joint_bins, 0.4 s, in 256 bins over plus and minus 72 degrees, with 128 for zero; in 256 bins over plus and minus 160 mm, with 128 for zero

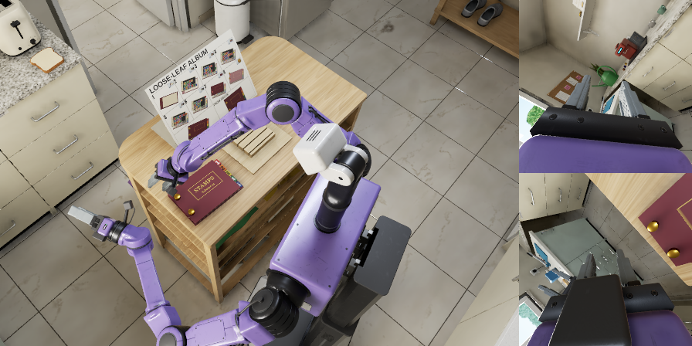R joints 137 -7 29 92 -38 -16 121, 599 25 165, 49 29 -82, -69 -45 -57, 40. L joints 49 39 118 86 146 -55 -131, 738 238 211, 98 10 20, 22 -30 -93, 52. Torso joints 795. Base. Camera 19 495 1453, 21 -45 -87, -88 -47 3

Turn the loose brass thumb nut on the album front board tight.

done
